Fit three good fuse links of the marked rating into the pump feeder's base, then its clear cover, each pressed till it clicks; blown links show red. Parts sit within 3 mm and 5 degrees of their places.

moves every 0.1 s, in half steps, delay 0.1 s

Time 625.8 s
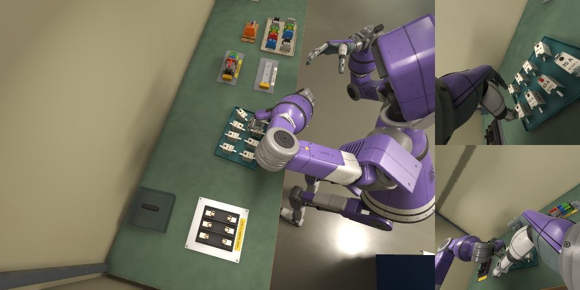C564 R604655411454522414412501548096t515488623i521606624m504606625r487607622e679714433 L546706364479586453592501460038t515490624i515417625m506456575r490460566e541644315

Le498526502
hold
hold
L500498500
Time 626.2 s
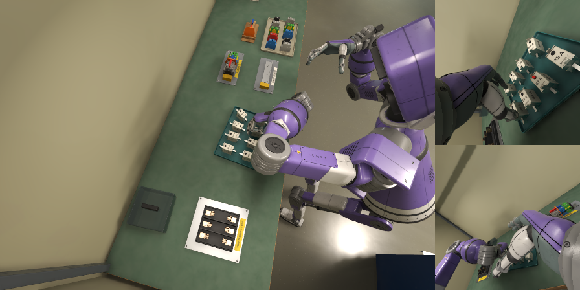C564 R604655410454521414412501548096t515488623i521606624m504606625r487607622e679714434 L546709363479585452592500460038t515490624i515417625m506456575r490460566e541648315

L500512500
L498532500e500528502
L496550499498500502500e498548502
L496558499e498554500
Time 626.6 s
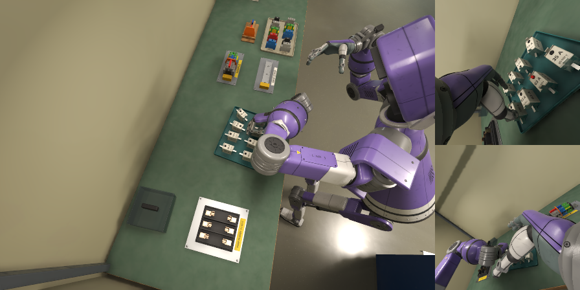C564 R604655410454521414412501548096t515488623i521606624m504606625r487607622e679714433 L546713364479585452592500460038t515490624i515417625m506456575r490460566e541653315

L498550500e500548500
L500536500e501536496
L500524498e501524496
L500512500
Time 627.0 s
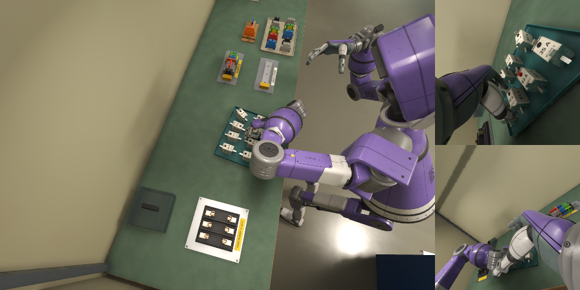C564 R604655410454522414412501548096t515488623i521606624m504606625r487607622e679714433 L546723363478584451592500460038t515490624i515417625m506456575r490460566e541661315

hold
hold
hold
Lt500495500i500505500
hold
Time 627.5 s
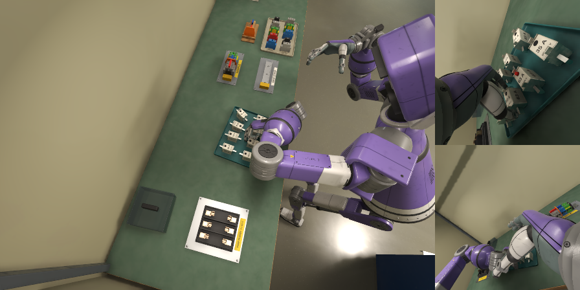C564 R604655410454521414412501548096t515488623i521606624m504606625r487607622e679714433 L546723363478584451592500460037t515489624i516418625m506456575r490460566e541661315

Lt500495500i500505500
Lt500496500i500505500
Lt500497500
Lt500496500i500499500
Lt500492499i500508499m500500499
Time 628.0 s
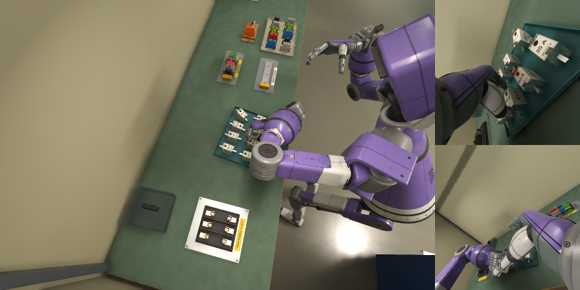C564 R604655410454521414412501548096t515488623i521606624m504606625r487607622e679714433 L546723363478584451592500460029t515484625i515423625m506456575r490460566e541661315

Lt502468491i503532491m500500497r500499498
Lt505450478i507550476r500500497
Lt507445471i510554469m500500497
L500490500t507444470i511556467m500500497r500500497
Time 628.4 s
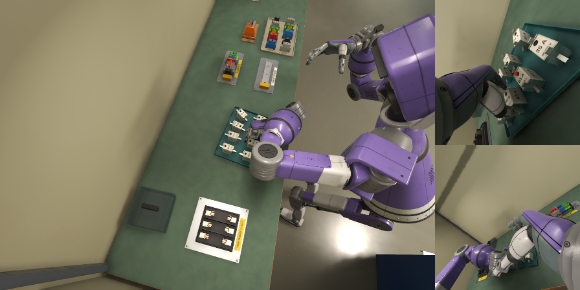C564 R604655410454521414412501548096t515488623i521606624m504606625r487607622e679714433 L546724363478584451592500460024t516478624i515423625m506456572r490460563e541661315

L498470498t506447472i510558467m500500497r500500497e498466500
L493444493t505454475i511564466m500500497e497434493
L484420485t505458476m500500497r500499497e498402477
Re500500498 L471414470e504402456
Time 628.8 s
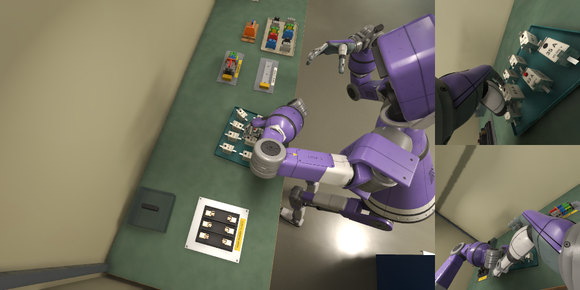C564 R604655411454521414412501548096t515488623i521606624m504606625r487607622e679714433 L544714362478585451591500460019t517469622i514413622m506456568r490460560e541649314

L454418453500498500500i512569467m500500497r500499497
L440438438500496500500
L432454426500494500500t504459476m500500497r500499498
L431474420
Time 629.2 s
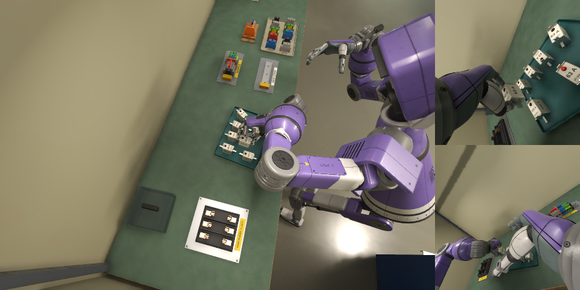C564 R604655410454521414412501548096t515488623i521606624m504606625r487607622e679714433 L533700350479585451592500462019t516468622i514413622m506456564r490458557e542638295

L430488416500496500500e522512390
L431496410500494500500m500499499r500499499e528522393
L440498407500494500500e535524401
L446498407500494502500e540524404
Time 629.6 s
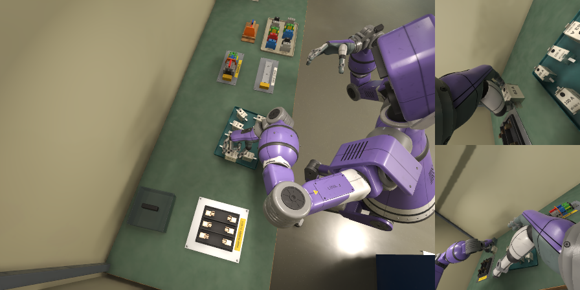C564 R604655410454521414412501548096t515488623i521606624m504606625r487607622e679714433 L519699332482585450594500465019t516468622i514413622m506455563r490457556e547642273

L451500401e548532407
L456498396500494502500e553540412
L465500394500494500500
L473500393500494500500
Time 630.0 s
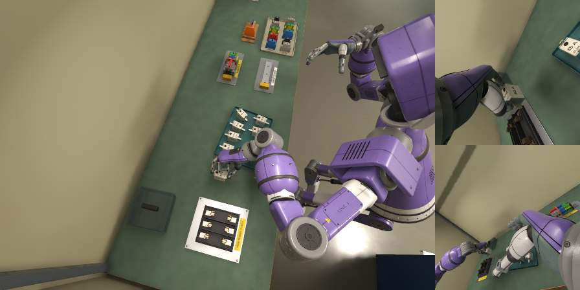C564 R604655410454521414412501548096t515488623i521606624m504606625r487607622e679714433 L510699311484585450595500469019t516468622i514413622m506455563r490457556e558649254

L479498392500496500500
L486500388498496502500
L491502386498494502500t504459476i512570466
L496506389
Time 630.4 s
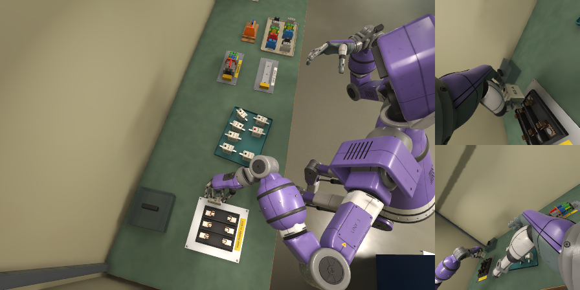C564 R604655410454521414412501548096t515488623i521606624m504606625r487607622e679714433 L506699288485585449596500472019t515468622i514413622m506455563r490457556e574659240

L499508398500496500500
L503512409500496500500e566534472
L502516421e557522478
L503520438
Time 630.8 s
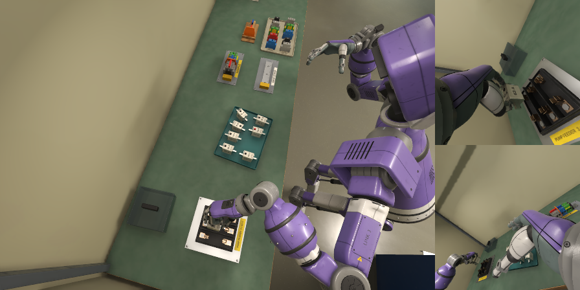C564 R604655410454521414412501548096t515488623i521606624m504606625r487607622e679714433 L506702269486585449597500474019t513468622i515412622m506455563r490457556e588667233

L501522462
L501520482500498500500
hold
L500502498
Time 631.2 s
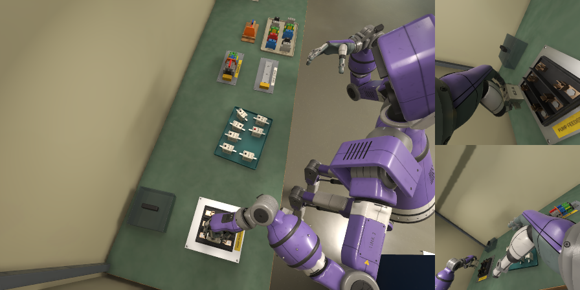C564 R604655410454521414412501548096t515488623i521606624m504606625r487607622e679714433 L506706263487585449597500475019t513468622i515412622m506455563r490457556e592669232

hold
hold
L506520501504498503500
L510540500505494505500
L510542500
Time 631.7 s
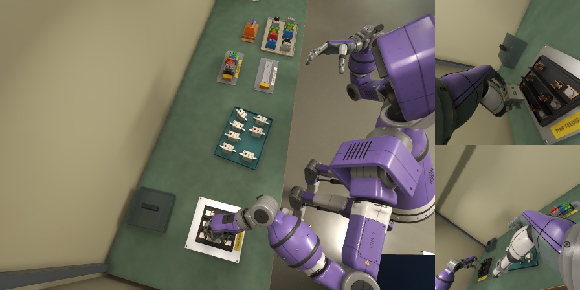C564 R604655410454521414412501548096t515488623i521606624m504606625r487607622e679714433 L507710263487585450597502477019t513468622i515412622m506455563r490457556e594670232

L504530501502498502500
L500516500
hold
hold
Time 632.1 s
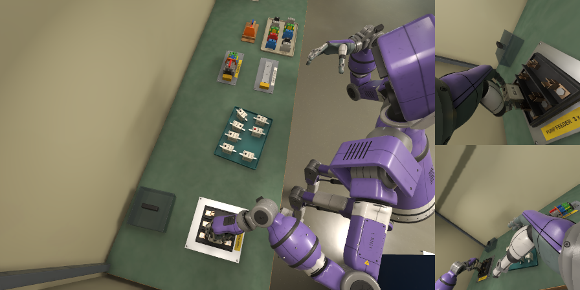C564 R604655410454522414412501548096t515488623i521606624m504606625r487607622e679714433 L508714263486586450598503478019t513468622i515412622m506455563r490457556e594671232

hold
L500510502
L500522500
L500528500
L502526500t508459476i511570467
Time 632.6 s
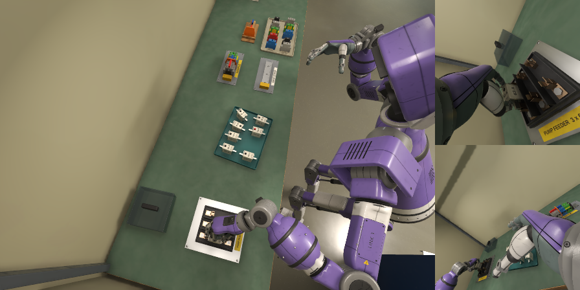C564 R604655410454521414412501548096t515488623i521606624m504606625r487607622e679714433 L508718263486586450598503478019t513468622i515412622m506455563r490457556e594671232

L500522500
L500522500
L500528498e496492499
L500528498e496492499
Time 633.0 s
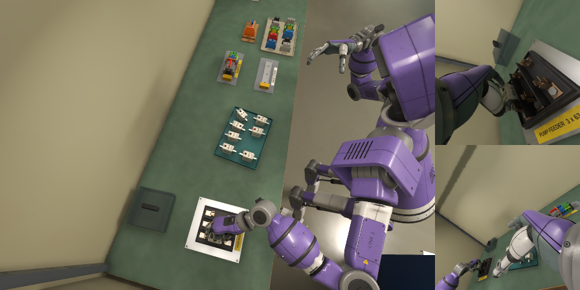C564 R605655411454521414412501548096t515488623i521606624m504606625r487607622e679714433 L508720263485585450597504478019t510468621i513412622m506455563r490457556e594671232

L499518496t512457474i513568472e498500502
L499506496e502502500
L499496496
L498488498
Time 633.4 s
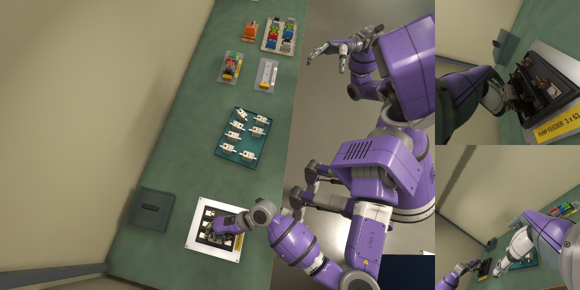C564 R604655410454521414412501548096t515488623i521606624m504606625r487607622e679714433 L508719263486586450598503478019t511467621i513412622m506455563r490457556e594671232

L498488498
hold
hold
hold
Le501520504
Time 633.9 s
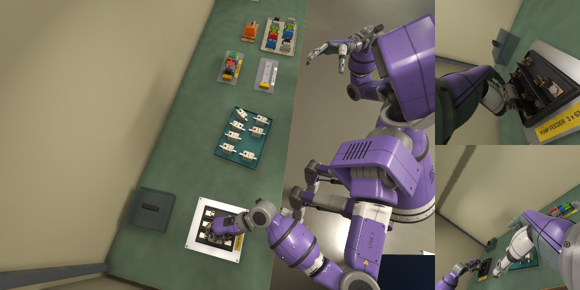C564 R604655410454521414412501548096t515488623i521606624m504606625r487607622e679714433 L508719263487586450597502478019t514467622i515411622m506455563r490457556e595671232

Le506542509
Le507558516
Le509560518
Le508566524
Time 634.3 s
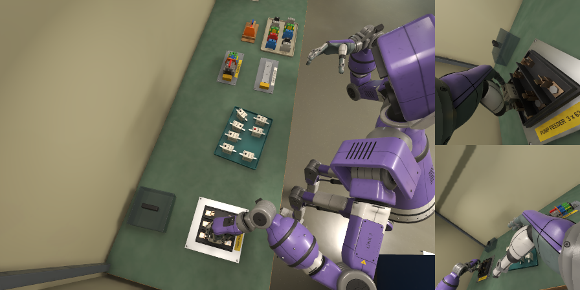C564 R604655410454522414412501548096t515488623i521606624m504606625r487607622e679714433 L508719263487586450597502477019t514467622i515411622m506455563r490457556e596681234

Le505564527
Lt506458473i510569470e504566531
Le503566537
Le500566543
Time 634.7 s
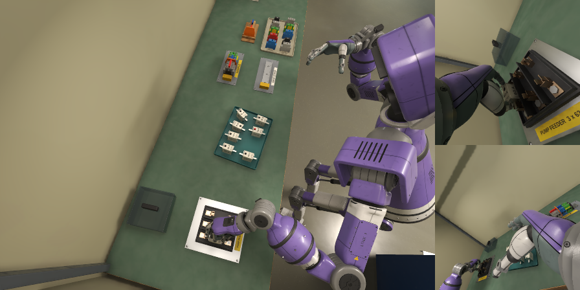C564 R604655410454522414412501548096t515488623i521606624m504606625r487607622e679714433 L508719263487586450597502477019t514467622i515411622m506455563r490457556e598695240

Le497564546
Le496562552
Le494558556
Le491556561
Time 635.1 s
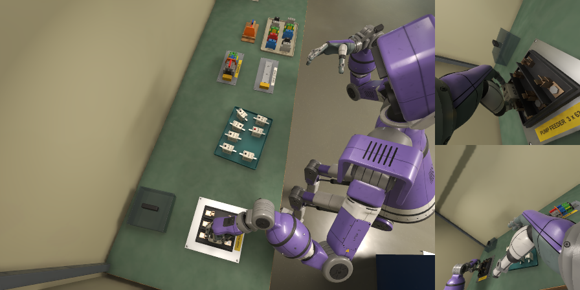C564 R604655410454522414412501548096t515488623i521606624m504606625r487607622e679714433 L508719263487586451597502478019t514467622i516411622m506455563r490457556e598707250

Le488554565
Lt504466482i506556483e487544561
L498498502t501487496i501522499
L500500502t500501500i500499500
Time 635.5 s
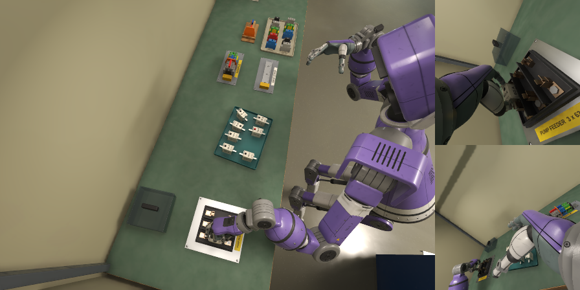C564 R604655410454522414412501548096t515488623i521606624m504606625r487607622e679714433 L508719263486586451597503478019t514468622i516412622m506455563r490457556e597716262

Li500497499e501494492
L502498500t500499499i500496499
L500482502t500500499i500498500
L501466508t500506500i500496501m500500502r500501502
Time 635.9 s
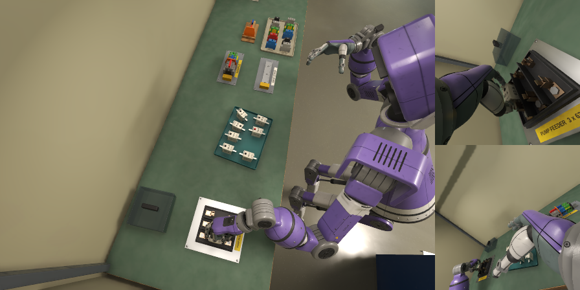C564 R604655410454522414412501548096t515488623i521606624m504606625r487607622e679714433 L508718263486586450597503478024t514471622i516409622m506455563r490457556e596715260

L502448525t501518501i500497502m500501506r500501505
L504442545500502500500t501520502i499501502m500502507r500503506
L507454572498504498500t501513502i499504502m500501507r500502507
L507472595498506498500t501504501i500506501m500500505
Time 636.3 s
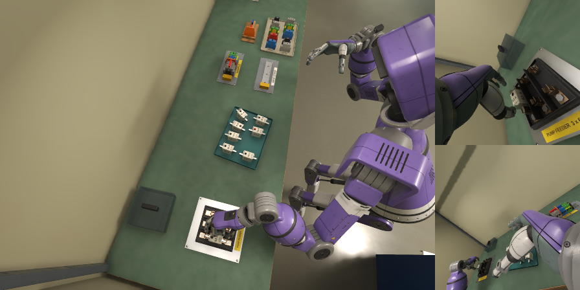C564 R604655410454521414412501548096t515488623i521606624m504606625r487607622e679714433 L508708270485585450597503477041t514488624i515407624m506457569r490459561e588712261

L507488605500506500500i500506501m500499504r500500503
L508498609500506500500i500505500r500500502
L510500610500508500500i500505500
L510500608500508498500
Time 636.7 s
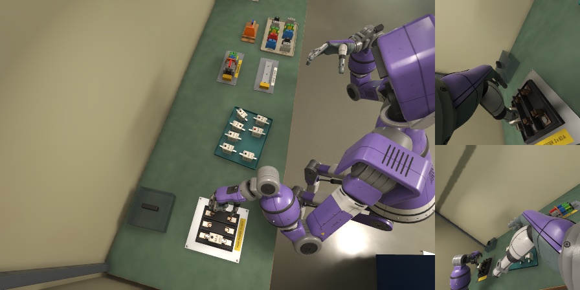C564 R604655410454522414412501548096t515488623i521606624m504606625r487607622e679714433 L510705291484585450596502473040t515490624i515414625m506456574r490460566e578711267

L513500606500508498500
L512500608500508500500e453494554
L513498606500510500500e434440504
L514500602500510500500e414390472
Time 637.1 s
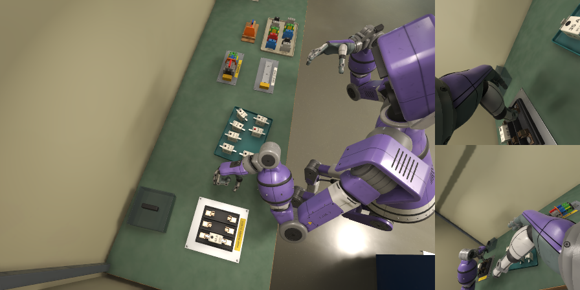C564 R604655410454522414412501548096t515488623i521606624m504606625r487607622e679714433 L513705314481585451595502467038t515489624i515416625m506456574r490460566e567706275

L516502590500508498500e414378482
L518504591501506496500e422394514
L519502597503506496500e432410546
L520502601502508498500e441422564
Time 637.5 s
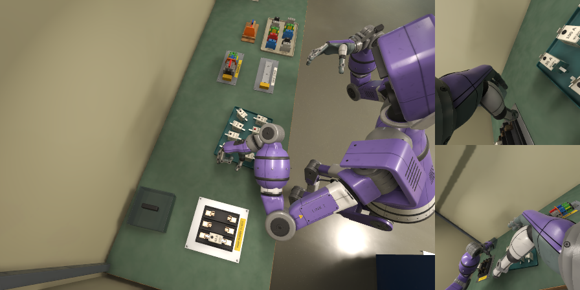C564 R604655410454522414412501548096t515488623i521606624m504606625r487607622e679714433 L516705333479584450593501463038t515489624i515416625m506456574r490460566e551684278

L523502604500508498500e450434580
L523502604500508498500e461446588
L525502606500508498500e472462596
L527504607500508498500e484476599
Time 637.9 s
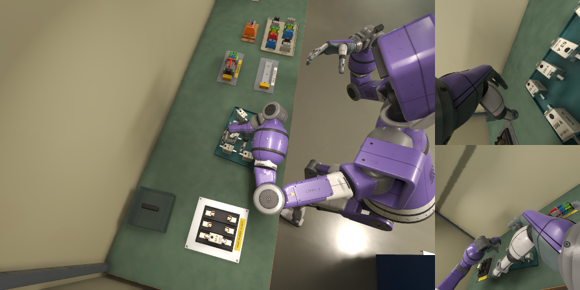C564 R604655410454522414412501548096t515488623i521606624m504606625r487607622e679714433 L521705355477584451591501458038t515489624i515416625m506456574r490460566e542673296

L526508602500508498500e494488597
L525510596500508500500e500486589
L523516586500506500500e501476582
L519518571500504500500e503466570
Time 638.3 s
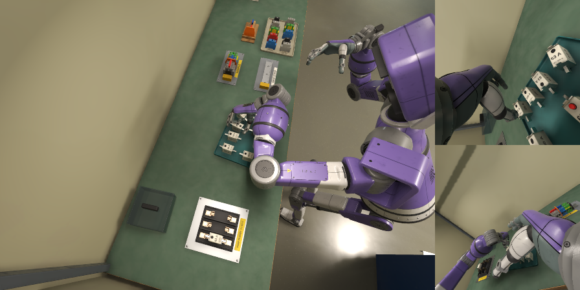C564 R604655410454521414412501548096t515488623i521606624m504606625r487607622e679714433 L526707375475584452588500453038t515489624i515416625m506456574r490460566e542669316

L514522554e505472552
L508524532502502500500e505486529
L503522515e502498511
L501512504
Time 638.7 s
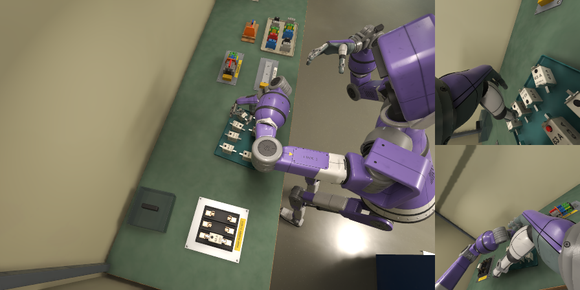C564 R604655410454521414412501548096t515488623i521606624m504606625r487607622e679714433 L529712385474584452588500452038t515489624i515416625m506456574r490460566e543665323

hold
hold
hold
L502518500
L502536500500502498500
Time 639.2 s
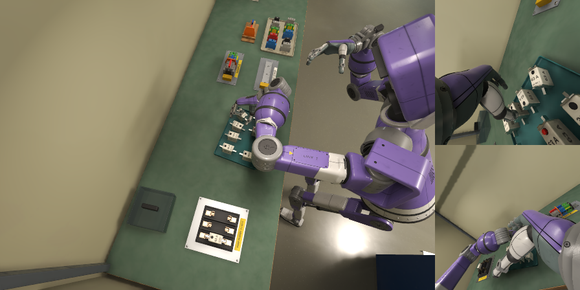C564 R604655410454521414412501548096t515488623i521606624m504606625r487607622e679714433 L529713385474584453588500452038t515489624i515416625m506456574r490460566e543666323

L502544500
L500538500
L502532500
L502522500
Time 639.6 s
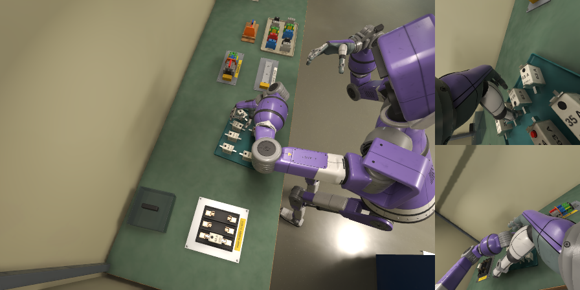C564 R604655410454521414412501548096t515488623i521606624m504606625r487607622e679714433 L529721385474584453587500451038t515489624i515416625m506456574r490460566e544671323

L500512500
hold
hold
L500500500
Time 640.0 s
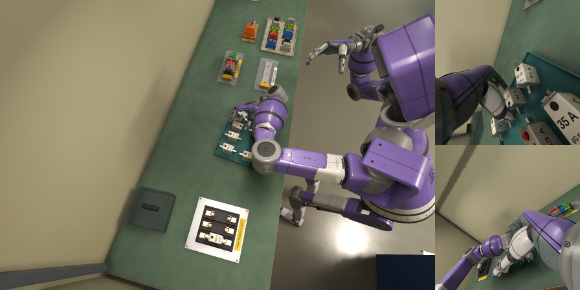C564 R604655410454521414412501548096t515488623i521606624m504606625r487607622e679714433 L529723385474584453587500451038t515489624i515416625m506456574r490460566e544671323

Lt500499500i500504500
Lt500496500i500506500
hold
Lt500496500i500505500
Lt500497500i500505500
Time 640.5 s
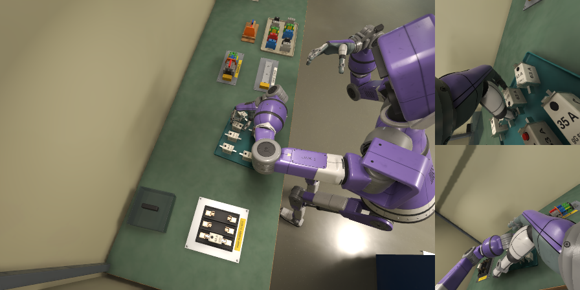C564 R604655410454521414412501548096t515488623i521606624m504606625r487607622e679714433 L529724385474584453587500451031t515485624i515423625m506456574r490460566e544672323

Lt500496500i500500501
Lt500501500i500498500
Lt502479496i503522495m500500499r500500499
Lt504457485i506543483m500500497r500500497
Lt507443471i509554469
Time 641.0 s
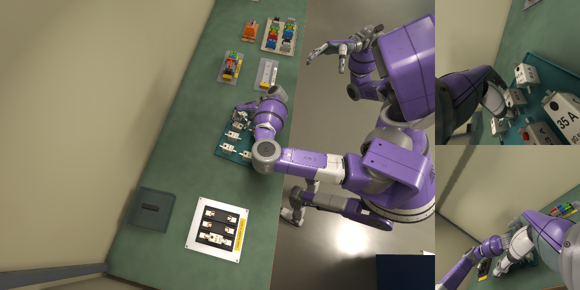C564 R604655410454521414412501548096t515488623i521606624m504606625r487607622e679714433 L529724385474584453587500451027t515483624i516425625m506456573r490460565e544672323

L500496500m500500497r500500497
L500478498t507444470i510555468m500500497r500500497
L499454494t506452474i511562466m500500497
L495430483t505457477m500500497r500499497e489460484
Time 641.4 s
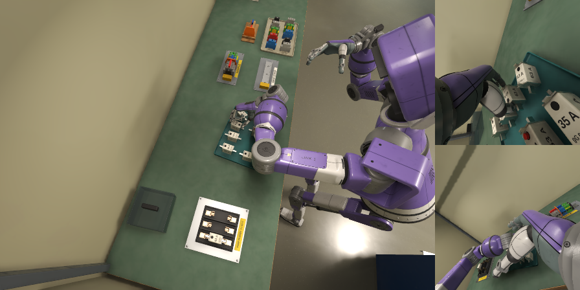C564 R604655410454521414412501548096t515488623i521606624m504606625r487607622e679714433 L529721385474584453587500451020t517469622i514414623m506456569r490460561e544670323

L492416468498498500500e485440473
L484416444i513570466m500500497r500499497e483418450
L479434425500496500500e486414430
L473452403500492500500t504460477m500500497r500499498e492426411
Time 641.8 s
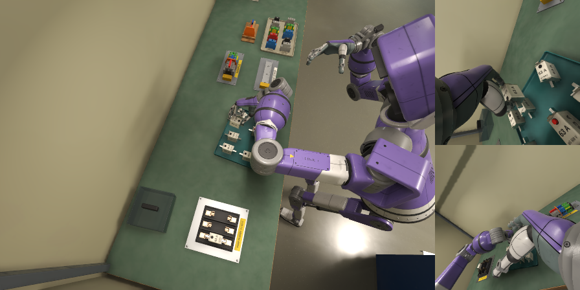C564 R604655411454521414412501548096t515488623i521606624m504606625r487607622e679714433 L527705377474584452588500452019t517468622i513412622m506456566r490459558e540655313

L473474395500492500500e499464398
L473488391500492500500e506490393
L475496392498492500500t503460477i513570466m500499499r500499499e513498397
L474498389498490500500
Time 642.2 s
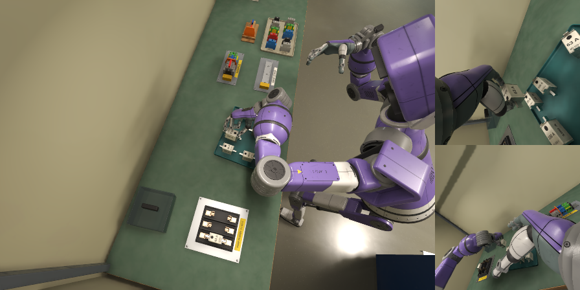C564 R604655410454521414412501548096t515488623i521606624m504606625r487607622e679714433 L521700355477584452590500457019t517468622i513412622m506456564r490458557e541650291

L475500392500490500500
L479502392500492500500
L480498388498492500500
L484498391498490500500
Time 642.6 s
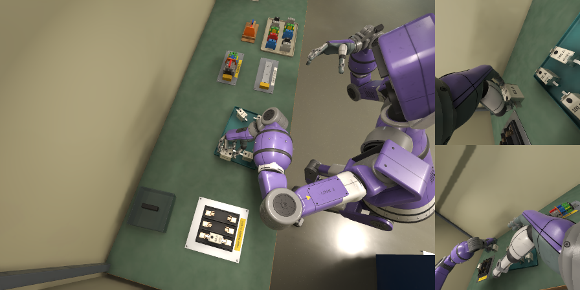C564 R604655410454521414412501548096t515488623i521606624m504606625r487607622e679714432 L516700333480584450593500462019t515468621i514412622m506455563r490457556e548652269

L484498389500490500500
L486500390500492500500
L486500388500492500500
L488502388500492500500
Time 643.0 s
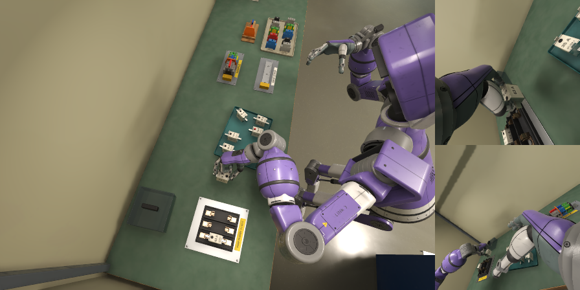C564 R604655410454521414412501548096t515488623i521606624m504606625r487607622e679714432 L513700310483584449595499468019t515468621i514412622m506455563r490457556e562654250

L490504390500492500500
L491506393498492502500e578510441
L492510401498494502500t504460477i512571466e572512450
L495514416500496500500e562510463
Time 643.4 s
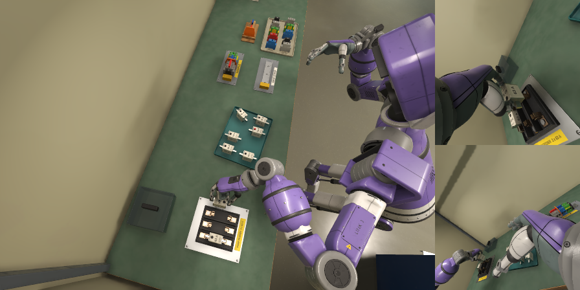C564 R604655410454521414412501548096t515488623i521606624m504606625r487607622e679714433 L511701287486584447596500473019t515468621i514412622m506455563r490457556e577656237

L496518432500496500500e550506473
L497522453e532502483
L497524473e518502489
L500514490
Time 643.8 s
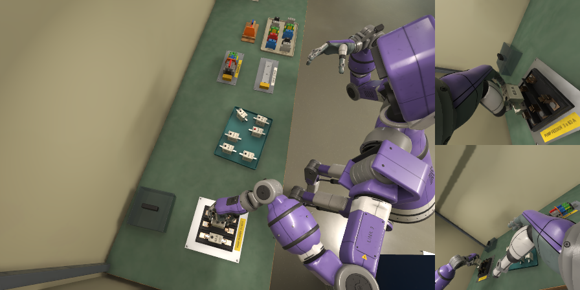C564 R604655410454522414412501548096t515488623i521606624m504606625r487607622e679714433 L510705274487584447597499475019t513467621i515412622m506455563r490457556e585657233

L500506498
hold
hold
L502516498506496503500
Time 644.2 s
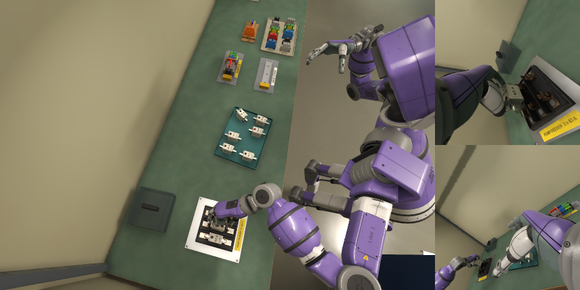C564 R604655410454521414412501548096t515488623i521606624m504606625r487607622e679714433 L510707273487584447597499475019t513467621i515411622m506455563r490457556e585657233

L504530499509494506500
L504534499507496503500
L502526500
L502516500
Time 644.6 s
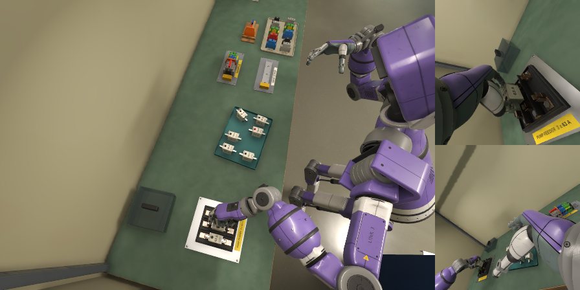C564 R604655410454521414412501548096t515488623i521606624m504606625r487607622e679714433 L510713273487586451598503478019t512467621i515411622m506455563r490457556e586657233

hold
hold
hold
L500510500
L500522500
